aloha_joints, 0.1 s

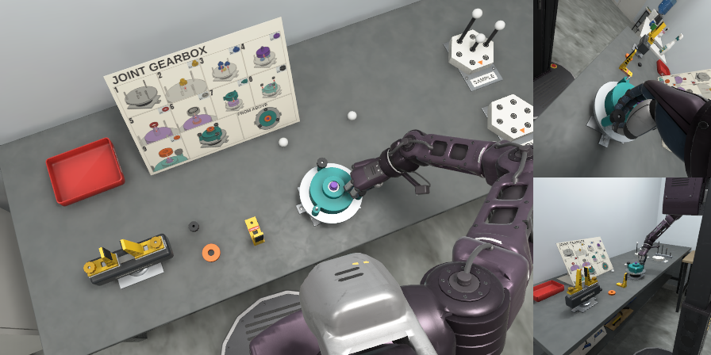R joints 51 54 -104 74 -45 35 73, 368 -246 101, 0 -1 -100, 3 100 -1, 18, tips 9 24 104, 21 54 105, 5 54 105, -8 34 50, -18 33 45. Torso joints 926. Base. Camera 101 61 1207, 31 -9 -95, -28 -96 0
[0.883, 0.950, -1.813, 1.298, -0.782, 0.616, 1.267, 0.22, 0.009, 0.024, 0.104, 0.021, 0.054, 0.105, 0.005, 0.054, 0.105, -0.008, 0.034, 0.050, -0.018, 0.033, 0.045, 0.926, 0.000, 0.000, 0.000]

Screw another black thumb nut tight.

[0.844, 1.039, -1.855, 1.484, -0.693, 0.187, 1.564, 0.03, 0.016, 0.050, 0.093, 0.018, 0.041, 0.100, 0.005, 0.041, 0.098, -0.009, 0.035, 0.049, -0.018, 0.034, 0.044, 0.926, 0.000, 0.000, 0.000]
